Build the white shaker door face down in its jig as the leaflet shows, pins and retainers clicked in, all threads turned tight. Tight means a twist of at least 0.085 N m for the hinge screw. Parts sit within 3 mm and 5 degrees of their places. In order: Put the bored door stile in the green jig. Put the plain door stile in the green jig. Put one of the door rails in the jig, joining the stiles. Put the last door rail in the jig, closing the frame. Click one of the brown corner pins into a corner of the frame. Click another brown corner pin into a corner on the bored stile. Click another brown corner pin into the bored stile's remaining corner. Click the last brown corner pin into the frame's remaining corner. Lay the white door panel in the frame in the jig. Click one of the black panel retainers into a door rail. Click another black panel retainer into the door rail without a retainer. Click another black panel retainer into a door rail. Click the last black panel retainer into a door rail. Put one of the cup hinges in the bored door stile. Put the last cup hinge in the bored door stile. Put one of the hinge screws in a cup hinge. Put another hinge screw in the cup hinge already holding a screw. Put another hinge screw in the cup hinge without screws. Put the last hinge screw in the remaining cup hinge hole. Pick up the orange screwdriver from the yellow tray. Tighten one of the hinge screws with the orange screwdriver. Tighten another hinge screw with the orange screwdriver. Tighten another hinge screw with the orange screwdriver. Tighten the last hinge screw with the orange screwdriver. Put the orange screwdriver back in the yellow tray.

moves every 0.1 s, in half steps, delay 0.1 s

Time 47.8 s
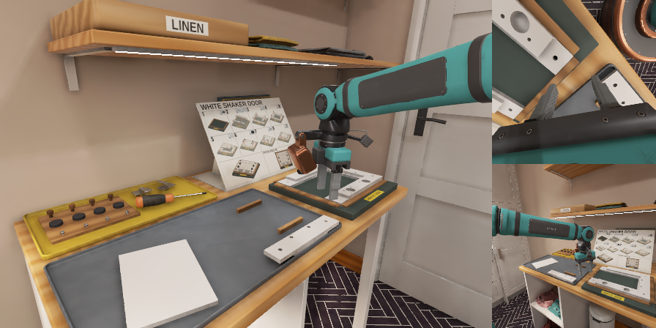C517 R550571418500600501528501404058

R425502367498438501500
R425506368497438501500
R428512374499440502500
R439522391499452502500
R453526415499468502500
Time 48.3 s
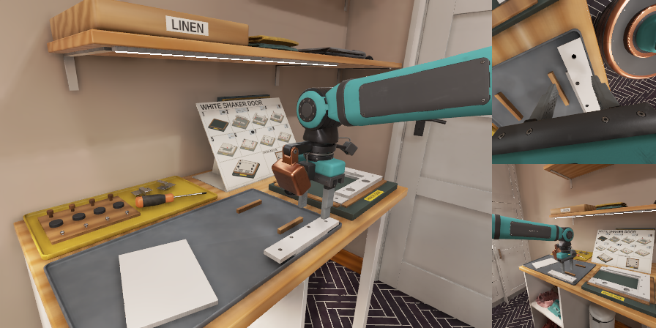C517 R536573393500600501564500423058

R471522447
R484514472
R494506489500498500500
hold
hold
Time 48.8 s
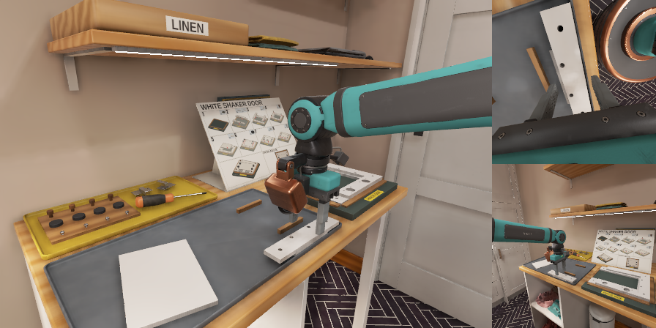C517 R532575387500600500569500428058

hold
R500512500
R500524500
R500534500
R501534499
R501526499
